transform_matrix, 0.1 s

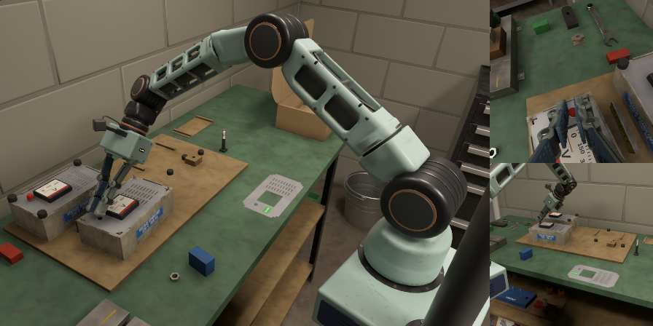R 607 272 121, -11 65 -75, 99 17 0, 12. Base. Camera -85 584 691, 55 -64 -53, -74 -67 5
matrix: -0.130 0.985 -0.113 0.607 0.739 0.172 0.651 0.272 0.661 0.001 -0.750 0.121; gripper: 0.012
base: 0.000 0.000 0.000

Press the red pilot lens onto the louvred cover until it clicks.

matrix: -0.130 0.985 -0.112 0.606 0.739 0.172 0.651 0.272 0.661 0.002 -0.751 0.121; gripper: 0.000
